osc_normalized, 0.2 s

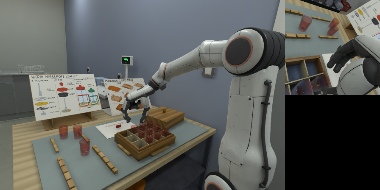R 555 -67 976, 3 -1 -100, 72 69 2, 49, tips 21 31 177, 33 102 178, 8 102 178, -14 57 91, -31 55 83. Base. Camera 4 405 1278, 71 -66 -23, -67 -74 6

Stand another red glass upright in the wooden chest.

[0.017, 0.130, 0.188, 0.000, 0.000, 0.000, 0.28, 0.000, 0.000, 0.000, 0.000, 0.000, 0.000, 0.000, 0.000, 0.000, 0.000, 0.000, 0.008, 0.004, -0.001, 0.010, 0.000, 0.000, 0.000]
